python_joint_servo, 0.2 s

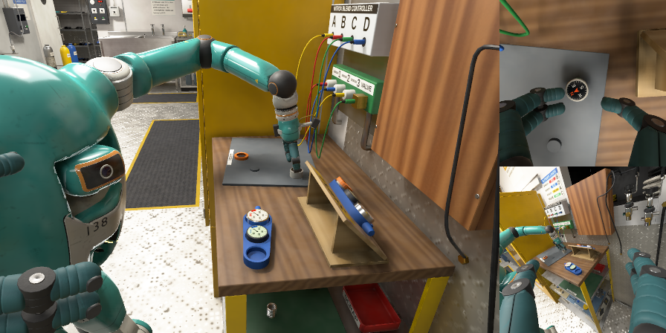R joints 17 47 64 132 -60 85 -90, 311 -317 317, 59 79 -14, 77 -61 -19, 126, tips 0 -75 146, 12 74 147, -12 74 147. L joints 89 86 -77 107 -94 72 -39, 506 355 48, 21 5 -98, 14 -99 -2, 47, tips 0 33 129, 12 -31 131, -12 -31 130. Torso joints 455. Base. Camera 479 -473 445, -11 89 -44, 99 13 1
right.servo_j([0.305, 0.822, 1.122, 2.312, -1.045, 1.488, -1.573])
right.gripper.move(0.126)
right.move_thumb(0.000, -0.075, 0.146)
right.move_index(0.012, 0.074, 0.147)
right.move_middle(-0.012, 0.074, 0.147)
left.servo_j([1.549, 1.494, -1.347, 1.860, -1.637, 1.252, -0.676])
left.gripper.move(0.047)
left.move_thumb(0.000, 0.033, 0.129)
left.move_index(0.012, -0.031, 0.131)
left.move_middle(-0.012, -0.031, 0.130)
torso.move(0.455)
base.move(0.000, 0.000, 0.000)

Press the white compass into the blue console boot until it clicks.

right.servo_j([0.303, 0.819, 1.122, 2.312, -1.044, 1.490, -1.574])
left.servo_j([1.574, 1.413, -1.384, 1.654, -1.470, 1.343, -0.860])
